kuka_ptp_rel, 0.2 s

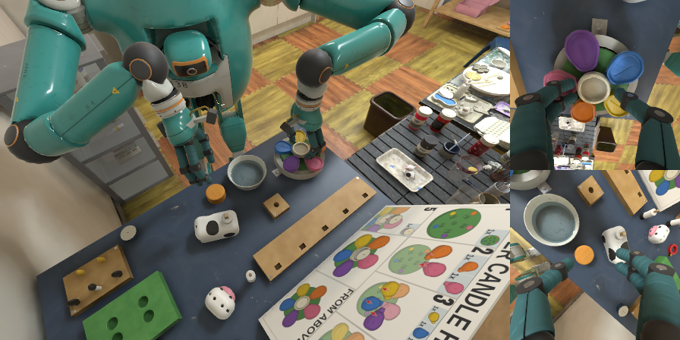R joints 68 33 -47 126 52 -104 101, 409 -11 134, 35 21 -91, 92 -27 29, 61, tips 0 -40 146, 12 38 147, -12 38 147. L joints 50 72 -44 132 73 -92 91, 345 254 57, 4 1 -100, -91 -41 -4, 54, tips 0 36 145, 12 -36 146, -12 -34 146. Torso joints 462. Base. Camera 732 45 568, -55 10 -83, 23 97 -4

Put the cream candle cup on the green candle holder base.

R: GRIP(60.8)
L: PTP_REL {A1 0.17, A2 0.07, A3 0.14, A4 0.12, A5 0.27, A6 -0.16, A7 0.10}
L: GRIP(58.3)
L: SET_middle({middle_x 0.0, middle_y -1.2, middle_z 0.7})
